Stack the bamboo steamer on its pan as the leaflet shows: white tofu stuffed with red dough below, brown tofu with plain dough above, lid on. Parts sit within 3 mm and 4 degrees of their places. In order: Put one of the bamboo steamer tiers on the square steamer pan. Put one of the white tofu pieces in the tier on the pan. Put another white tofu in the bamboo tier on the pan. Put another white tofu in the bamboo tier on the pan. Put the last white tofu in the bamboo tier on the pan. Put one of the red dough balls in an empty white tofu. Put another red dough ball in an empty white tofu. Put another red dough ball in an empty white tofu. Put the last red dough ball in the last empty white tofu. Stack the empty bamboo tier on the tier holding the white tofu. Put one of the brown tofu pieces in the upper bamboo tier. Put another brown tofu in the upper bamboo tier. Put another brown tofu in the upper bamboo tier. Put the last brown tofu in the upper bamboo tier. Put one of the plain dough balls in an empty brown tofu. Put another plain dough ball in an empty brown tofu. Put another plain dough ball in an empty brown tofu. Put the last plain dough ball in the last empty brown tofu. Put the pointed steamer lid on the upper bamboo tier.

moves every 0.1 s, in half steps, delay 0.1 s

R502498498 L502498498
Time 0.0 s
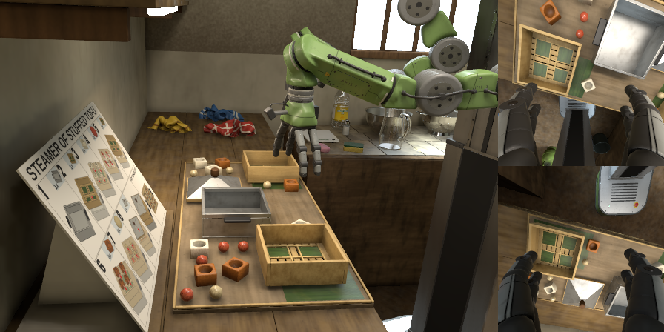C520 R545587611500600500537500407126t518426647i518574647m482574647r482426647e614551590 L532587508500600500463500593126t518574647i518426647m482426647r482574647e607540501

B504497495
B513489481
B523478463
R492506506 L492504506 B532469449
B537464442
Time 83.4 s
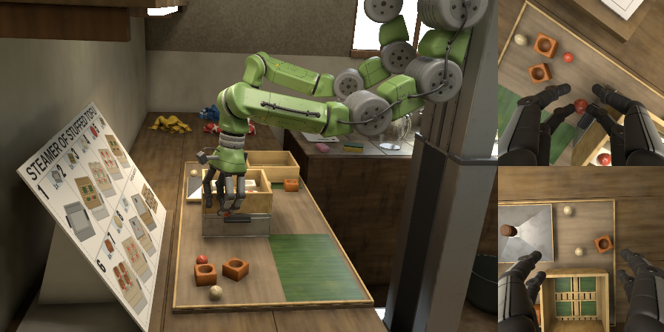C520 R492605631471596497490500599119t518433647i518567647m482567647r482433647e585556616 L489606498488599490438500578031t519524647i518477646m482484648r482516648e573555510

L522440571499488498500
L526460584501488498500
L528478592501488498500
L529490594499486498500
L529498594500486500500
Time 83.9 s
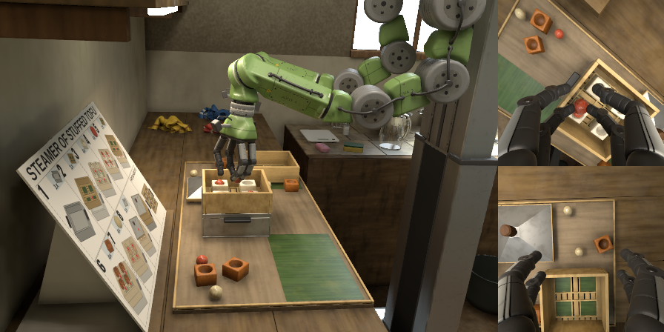C520 R492605631471596497490500599119t518433647i518567647m482567647r482433647e585556616 L495599520489599489430501571031t519524647i518477646m482484648r482516648e577553518

L528502592502486499500
L528506586502488499500
L521508567502490499500
L515508544
L509504520500498500500
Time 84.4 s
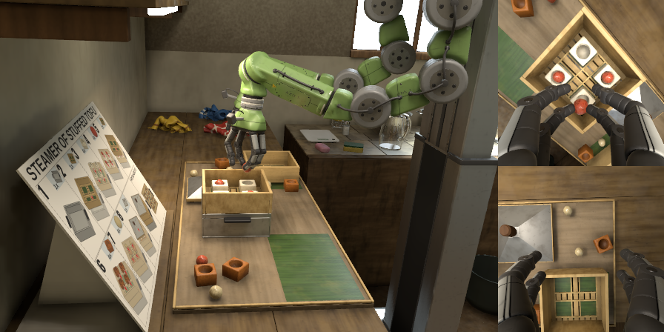C520 R492606631471596497490501599119t518433647i518567647m482567647r482433647e585556616 L501600541490599488423500564031t519524647i518477646m482484648r482516648e579554524

L503500505500498500500
hold
L501498498502500499500
hold
L503502497
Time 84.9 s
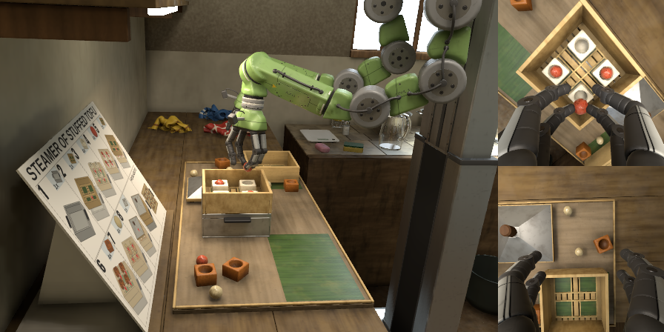C520 R492605631471596497490501599119t518433647i518567647m482567647r482433647e585556616 L501600541491599488422500563031t519524647i518477646m482484648r482516648e579554525

L504518499
L502534499
L502540499
L501538498
L503530497
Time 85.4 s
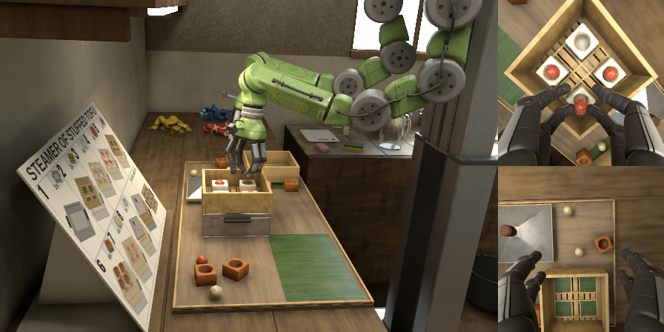C520 R492606631471596497490501599119t518433647i518567647m482567647r482433647e585556616 L501609541491599488422501563031t519524647i518477646m482484648r482516648e580558525

L504518499
L504508499
hold
hold
Lm500489500r500511500
hold
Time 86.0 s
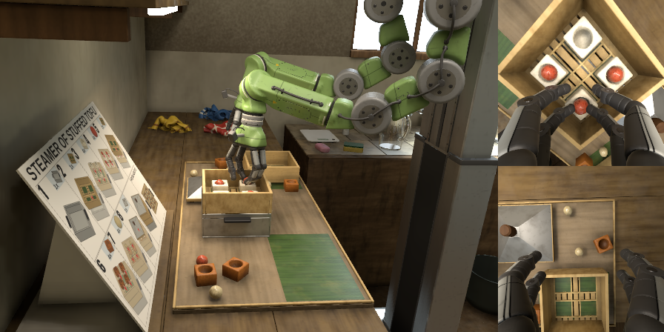C520 R492605631471596497490501599119t518433647i518567647m482567647r482433647e585556616 L502612541491599488422500563031t519524647i518477646m482484648r482516648e580559524

Lm500490499r500511499
Lm500493499
Lm500499499r500500499
Lm500502500r500498500
Lm500503500
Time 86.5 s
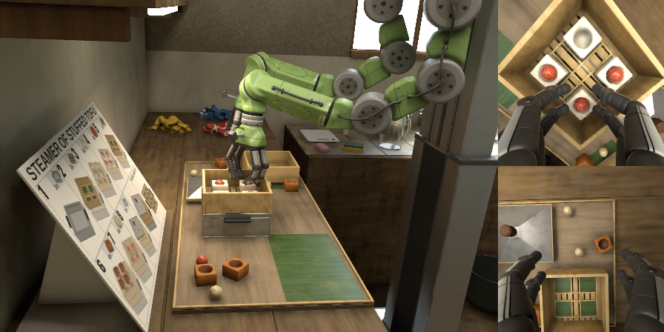C520 R492605631471596497490501599119t518433647i518567647m482567647r482433647e585556616 L502612541491599488422500563031t519524647i518477646m482475647r482525647e580559524

hold
hold
L501484498
L498468492
L493458475500496500500
L488458455500494500500
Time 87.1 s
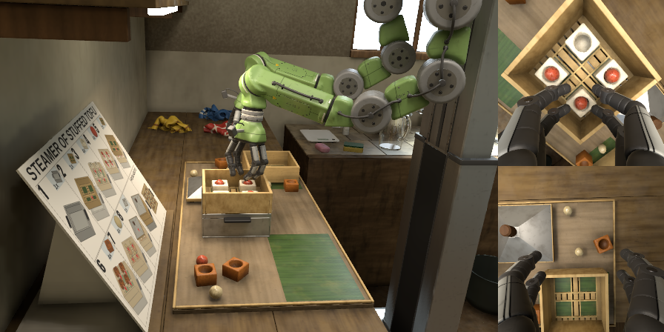C520 R492606631471596496490501599119t518433647i518567647m482567647r482433647e585556616 L500605537491599488421500562031t519524647i518477646m482476647r482525647e580557524

L479472433500492500500
L472488416500490500500
L468498407500488500500
L469500405500488500500
L470502407498488501500
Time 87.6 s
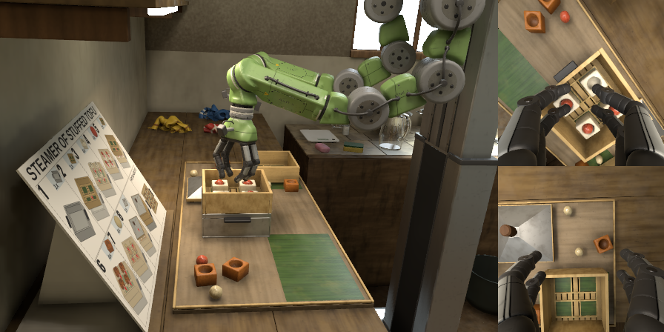C520 R492605631471596496490501599119t518433647i518567647m482567647r482433647e585556616 L493603516492599488416500554031t519524647i518477646m482476647r482525647e573554517

L470506409498488501500
L474518416498488501500
R502498499 L477534426501490502500
L478552431501492502500
L479564435498492501500
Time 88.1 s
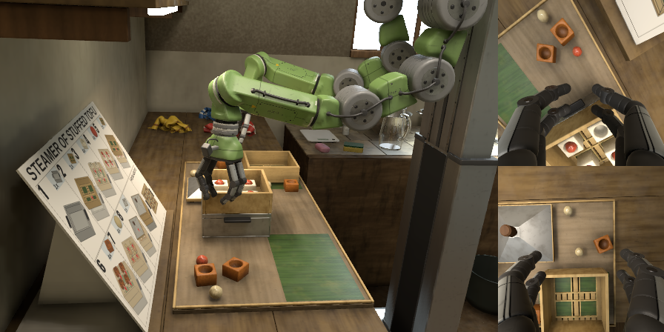C520 R492605631471596497490500599119t518433647i518567647m482567647r482433647e585556616 L485610494494599488411500546031t519524647i518477646m482476647r482525647e566553509

L480566437499492502500
L481562441499492502500
L487550458499494502500
L493536475
L499520490
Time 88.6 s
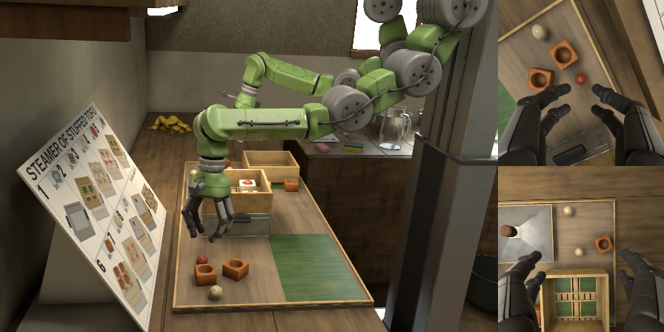C520 R492605631471596497490500599119t518433647i518567647m482567647r482433647e585556616 L480626480495599487408501540031t519524647i518477646m482476647r482525647e559552503

L501504498
hold
hold
hold
hold
L500524500500498500500
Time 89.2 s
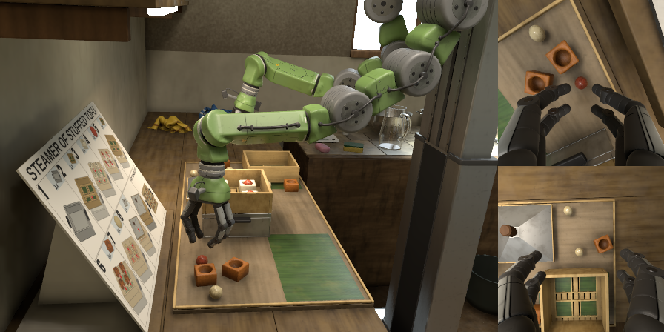C520 R492605631471596497490500599119t518433647i518567647m482567647r482433647e585556616 L480627480494599486409500540031t519524647i518477646m482476647r482525647e559552503

L502546499
L502548501
L502536501501500502500
L502520501
hold
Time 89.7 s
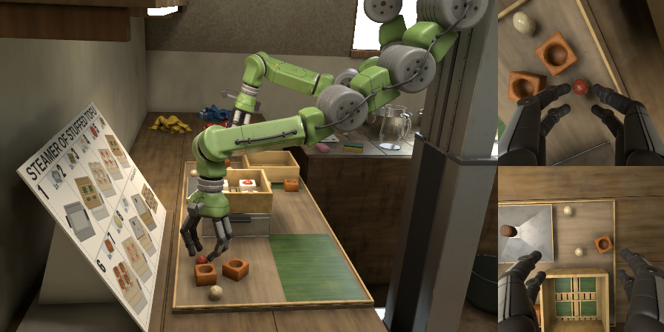C520 R492605631471596497490500599119t518433647i518567647m482567647r482433647e585556616 L480637480495599487408501539031t519524647i518477646m482476647r482525647e556552503

hold
hold
Lt500491500i500509500
hold
hold
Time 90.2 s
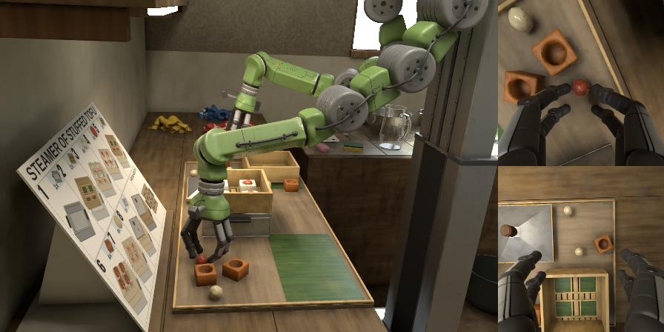C520 R492605631471596497490500599119t518433647i518567647m482567647r482433647e585556616 L480637480494599487408500540020t519518647i518482647m482476647r482525647e556552503

Lt500496500i500505500
Lt499494499i500508499
Lt499492498i500512498
Lt499490497i500515496
Lt500489495i500517494
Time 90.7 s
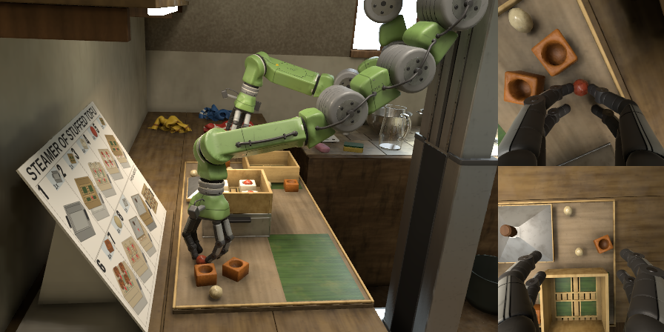C520 R492605631471596497490500599119t518433647i518567647m482567647r482433647e585556616 L480637480494599486408500540018t518516648i518482648m482476647r482525647e556552503

Lt500488494
L502500499
hold
hold
L502490499
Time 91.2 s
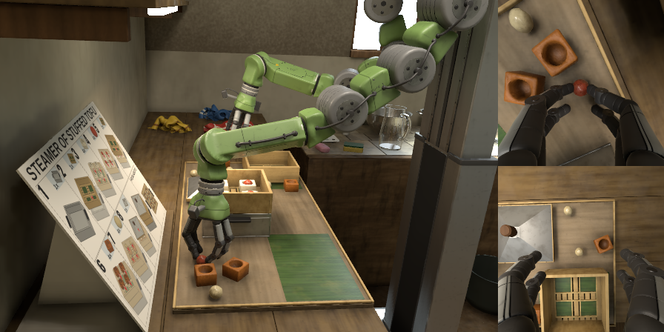C520 R492605631471596497490500599119t518433647i518567647m482567647r482433647e585556616 L480637480494599486408500540017t518515646i518482648m482476647r482525647e556552503

L502476501
L503458505
L505444513500502500500
L509430527500504500500
L511422543500508500500
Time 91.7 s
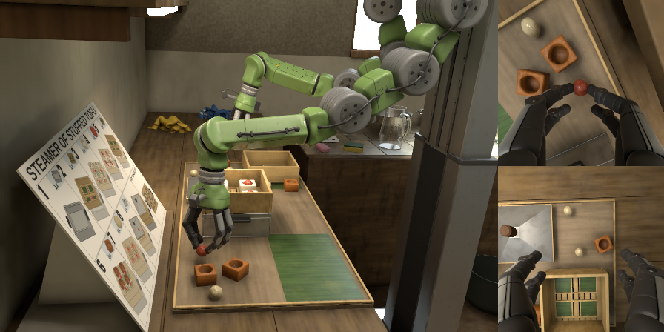C520 R492605631471596497490500599119t518433647i518567647m482567647r482433647e585556616 L480625483493599487409499541017t518515646i518482648m482476647r482525647e561553505

L512422555499510498500
L513422559499510498500
L515428564501510498500
L517438572501512498500
L519454582499514498500
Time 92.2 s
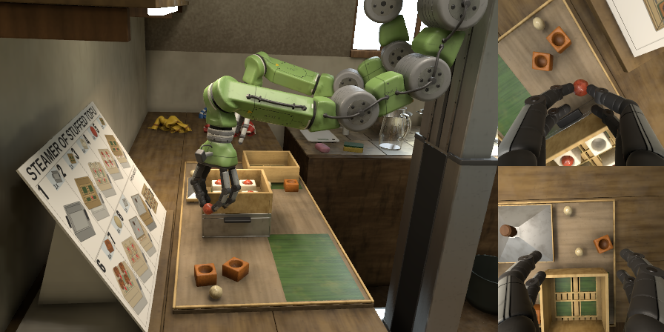C520 R492605631471596497490500599119t518433647i518567647m482567647r482433647e585556616 L484605500492599487413499550017t518515646i518482648m482476647r482525647e566552511

L519470590499516498500
L520484594501516498500
L521492588502514499500
L517498566500512500500
L512504545499508498500
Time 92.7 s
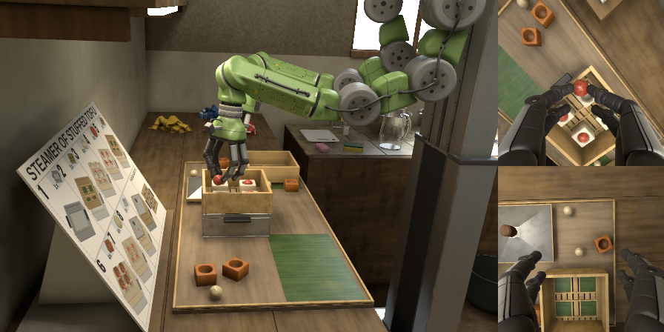C520 R492605631471596497490500599119t518433647i518567647m482567647r482433647e585556616 L488601521490599488420500561017t518515646i518482648m482476647r482525647e570552520

L506504523502504499500
hold
hold
hold
hold
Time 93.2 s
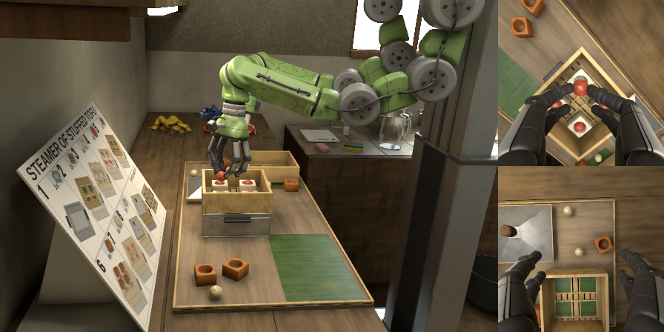C520 R492605631471596497490500599119t518433647i518567647m482567647r482433647e585556616 L489602526490599489422500563017t518515646i518482648m482476647r482525647e570553521

L502518499
L502536499
L502542499500500500500
L502540499
L504530499500500500500
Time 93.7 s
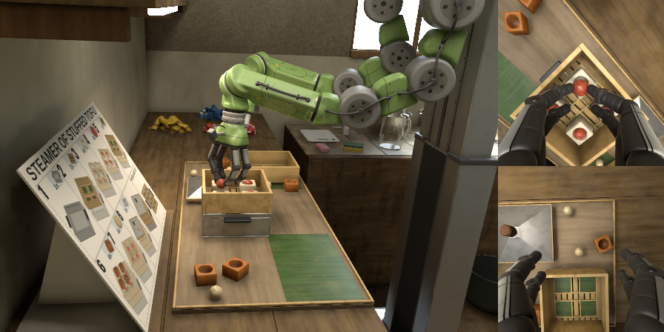C520 R492605631471596497490500599119t518433647i518567647m482567647r482433647e585556616 L489609526491599489422500563017t518515646i518482648m482476647r482525647e571555521

L504518499
L502508499
hold
hold
Lt500500501i500502499
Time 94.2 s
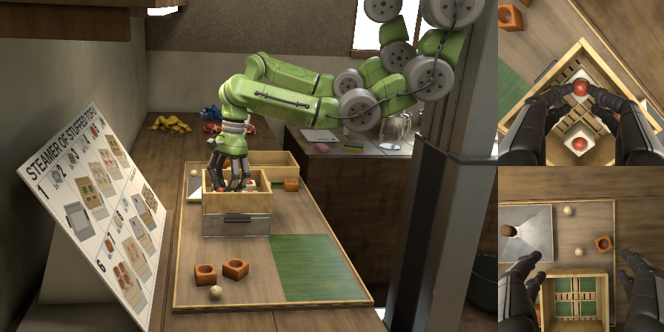C520 R492605631471596497490500599119t518433647i518567647m482567647r482433647e585556616 L489613526491599488422500563017t518515646i518482648m482476647r482525647e571556521

Lt501500500i500501500
Lt500500499i500499500m500499500r500501500
Lt500500499m500498500r500502500
Lt500501499i500499499m500497500r500503500
Lt500502500i500498499m500497500r500503500
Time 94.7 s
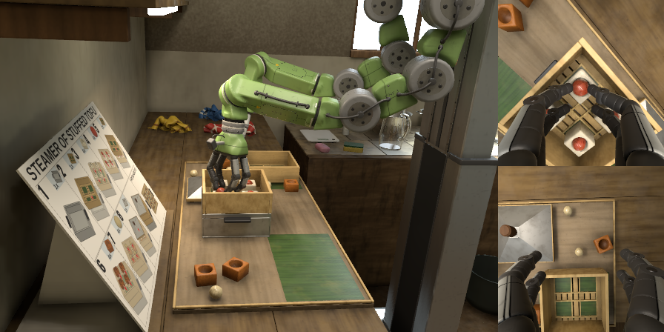C520 R492605631471596497490500599119t518433647i518567647m482567647r482433647e585556616 L489613526491599488422500563021t518517646i518480649m482474647r482526647e571556521

Lt500504500i500496500m500496500r500504500
Lt500505500i500496500m500499500r500501500
Li500496499m500502500r500498500
Li500498499m500504500r500496500
Lm500504500r500495500
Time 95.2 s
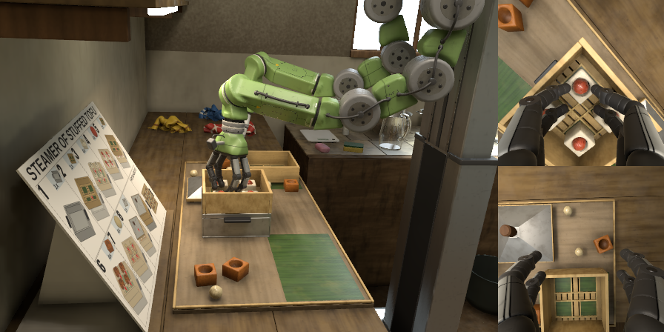C520 R492605631471596497490500599119t518433647i518567647m482567647r482433647e585556616 L489613526491599488422500563031t518522646i518476647m482473647r482527647e571556521

Lt500501500i500500499
Li500501499
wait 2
R502500499500510500500 L503484497
R502502499500520500500 L504468493500502500500
R500502500500528500500 L504458476498504501500
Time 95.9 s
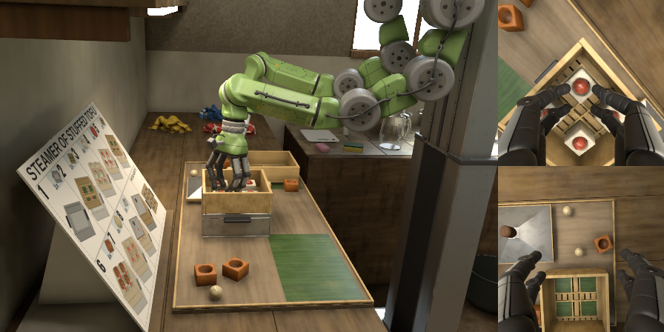C520 R492606631471596499497501600119t518433647i518567647m482567647r482433647e585556616 L489610525491599489422500563031t518523646i518476646m482476647r482524647e571555520

R502504499500534500500 L506456453497508503500
R501504498501536502500 L508470428497514503500
R501502498502536501500 L510486411497518503500
R504502499500536500500 L510496402497518503500
R504504499500536500500 L511498400495518503500
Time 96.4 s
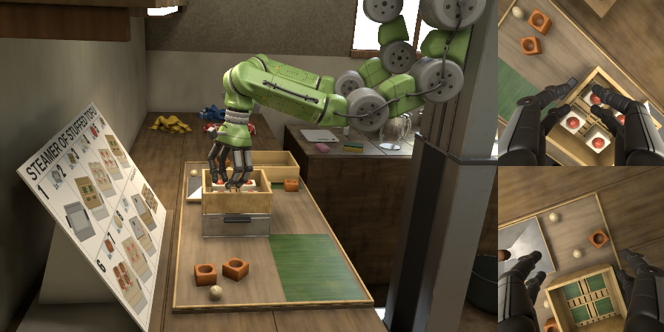C520 R491607631471595508527500596119t518433647i518567647m482567647r482433647e585557615 L491603508487598487430500572031t518523646i518476646m482476647r482524647e576555514

R504504499500536500500 L512500402495518503500
R504504501500536500500 L512498402495518505500
R504504501500536500500 L512500402495518505500
R506504498500536500500 L512500402495518505500
R506504498500538500500 L512500402497518505500
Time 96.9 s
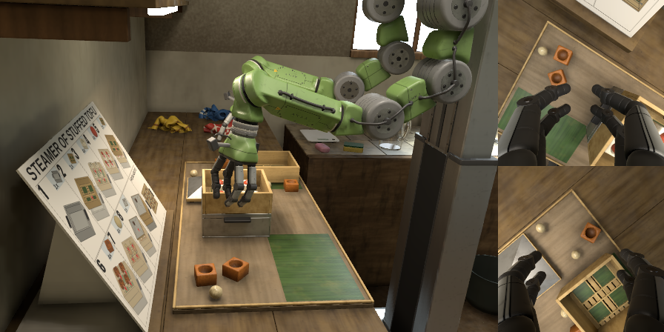C520 R492608632476596517558501581119t518433647i518567647m482567647r482433647e584558614 L493603481480597487444500583031t518523646i518476646m482476647r482524647e580557505

R506504498500536500500 L512500402497518505500
R508504500502536499500 L510502404495518505500
R508506500502536499500 L510506413495516505500
R508504500500536500500 L510508433497512505500
R511504501500536500500 L507506455499508502500
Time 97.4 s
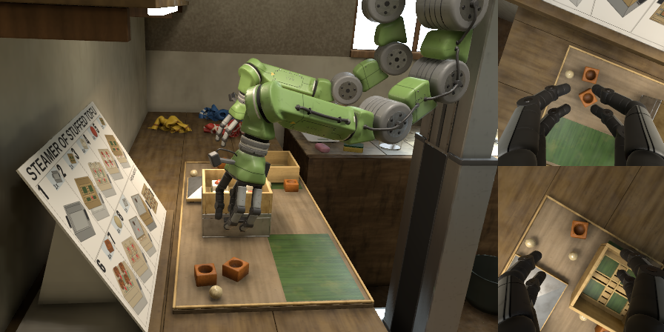C520 R494610632483595525583500556119t518433647i518567647m482567647r482433647e581558613 L495605455474596488458500591031t518523646i518476646m482476647r482524647e580556497

R511504501500536500500 L505502478
R510504499500536500500 L503500495498502501500
R512504499500536500500
R513506501500536500500
R513504501500538500500
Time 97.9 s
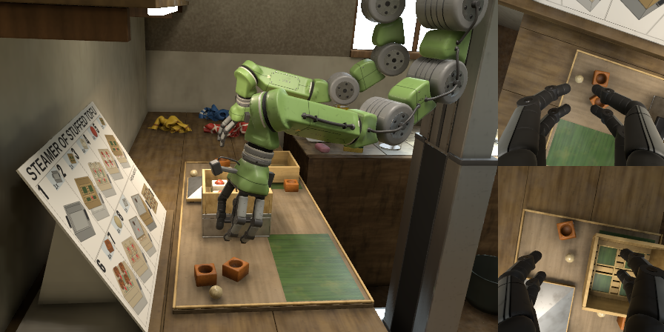C520 R497612631492595529597500524119t518433647i518567647m482567647r482433647e579558612 L496606451473596488461500592031t518523646i518476646m482476647r482524647e580556495

R514504498500538500500
R515504500500536500500
R515504500500536500500
R516506500500536500500
R516506500500536500500
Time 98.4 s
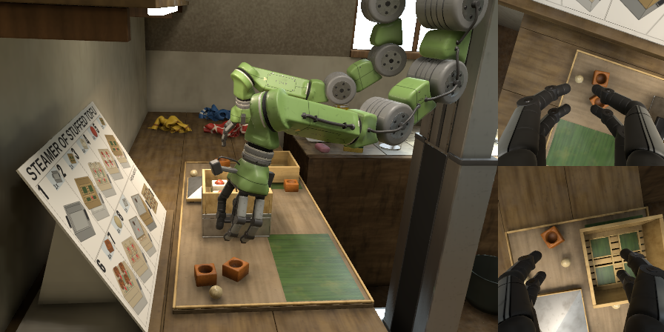C520 R501613631503595530599501488119t518433647i518567647m482567647r482433647e576558612 L496606451473596488461500592031t518523646i518476646m482476647r482524647e580556495

R516504500498536501500
R518502499500536500500
R520504499499536498500
R518506499499536498500
R519504501500536500500
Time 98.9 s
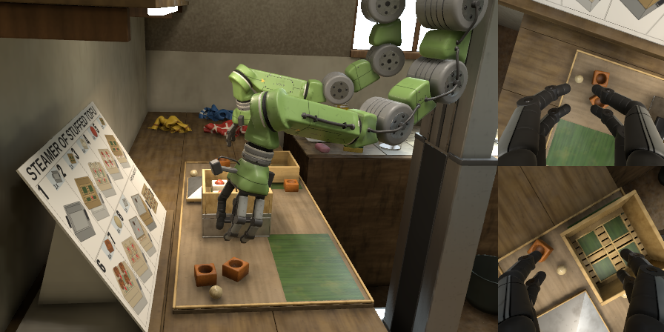C520 R506615631513595527589500455119t518433647i518567647m482567647r482433647e574558613 L496606451473596488461500592031t518523646i518476646m482476647r482524647e580556495

R520504499500536500500
R522504498500536500500
R522504498500536500500
R525504500498536501500
R525504500500538500500
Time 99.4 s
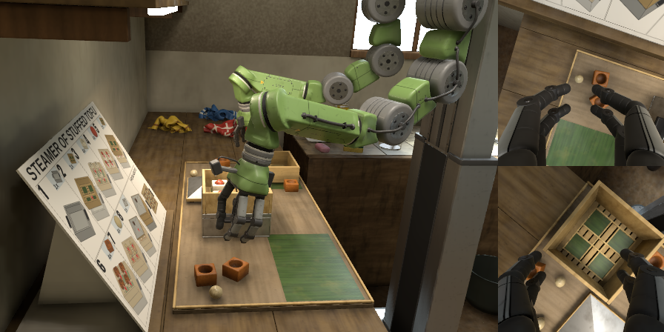C520 R512616630522596520566501425119t518433647i518567647m482567647r482433647e576559614 L496606451473596488461500592031t518523646i518476646m482476647r482524647e580556495

R525506500500538500500
R525506500499536498500
R526504497499536498500
R528504497500536500500
R529504499500536500500
